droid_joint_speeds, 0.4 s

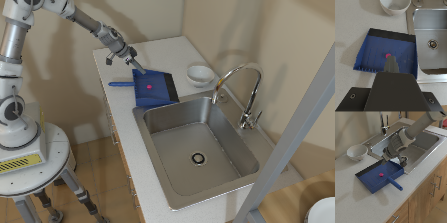R joints -44 32 -17 107 -41 18 74, 561 220 1038, 57 -6 -82, -12 -99 -1, 0. Torso joints 357. Camera 295 -740 1768, 27 65 -71, 93 -35 4

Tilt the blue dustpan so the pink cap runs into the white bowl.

[-0.09, 0.00, -0.06, 0.04, -0.02, -0.01, 0.08, 0.50, 0.000]
